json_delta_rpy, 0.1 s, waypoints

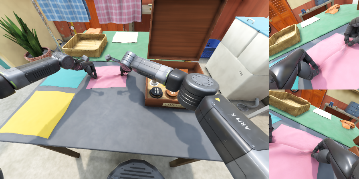R 656 144 815, 0 28 -96, 100 1 0, 0, tips 15 52 123, 15 66 125, 7 46 64, -10 43 56, -22 42 51. L 640 319 815, 0 -28 -96, -100 0 0, 0, tips 16 -29 125, 18 -42 123, 6 -44 64, -10 -41 57, -22 -41 52. Base. Head 5 42. Camera 141 9 1284, 64 6 -76, 9 -100 -1

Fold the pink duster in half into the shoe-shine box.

{"right": {"position": {"x": -0.7, "y": -0.4, "z": -2.4}, "rotation": {"roll": -0.1, "pitch": -0.6, "yaw": -0.2}, "grip": 0.01, "thumb": {"thumb_x": 3.1, "thumb_y": 19.3, "thumb_z": -10.2}, "index": {"index_x": 4.2, "index_y": -23.2, "index_z": -9.2}, "middle": {"middle_x": 0.1, "middle_y": -0.6, "middle_z": -0.4}, "ring": {"ring_x": -0.1, "ring_y": 0.2, "ring_z": -0.1}, "little": {"little_x": 0.4, "little_y": 0.0, "little_z": -0.1}}, "left": {"position": {"x": 1.2, "y": 0.0, "z": -0.7}, "rotation": {"roll": 0.8, "pitch": -0.1, "yaw": 0.0}, "thumb": {"thumb_x": 1.1, "thumb_y": -23.3, "thumb_z": -7.8}, "index": {"index_x": 3.2, "index_y": 14.3, "index_z": -7.2}, "middle": {"middle_x": 0.0, "middle_y": -1.0, "middle_z": -1.3}, "ring": {"ring_x": -1.0, "ring_y": -1.0, "ring_z": -1.0}, "little": {"little_x": 0.2, "little_y": -0.2, "little_z": -0.7}}, "base": {"forward": 0.1, "left": 0.2, "turn_left": 0.0}, "head": {"pan": 0.6, "tilt": 0.1}}
